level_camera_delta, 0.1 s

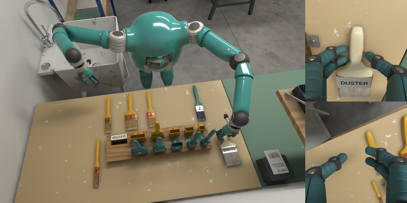R -404 830 575, 0 100 -1, 98 0 -22, 34, tips 0 -26 145, 12 25 146, -12 25 146. L 369 985 294, 2 100 -4, 99 -1 14, 34, tips 0 26 145, 12 -25 146, -12 -25 147. Base. Camera 1010, -4 88 47, 100 5 0

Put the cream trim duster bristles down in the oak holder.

R500500500t500501500i500500500m500499500 L501508500500500500496t500498500i500503500m500502500 B500500500
